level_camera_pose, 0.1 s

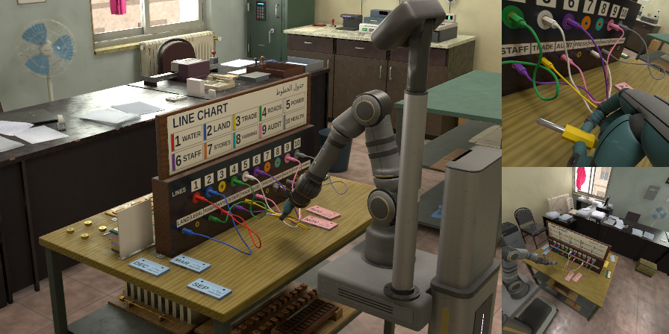R 90 847 1986, -48 87 14, 27 -1 96, 3, tips 13 27 91, 16 46 92, 5 38 53. Base. Camera 942, 0 32 95, 100 1 0
R523712747452587514527499596003t500500500i500500500m500500500 B500500500

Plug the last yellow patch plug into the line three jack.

R518703745455587522544500590000t505528478i507472473m500500501
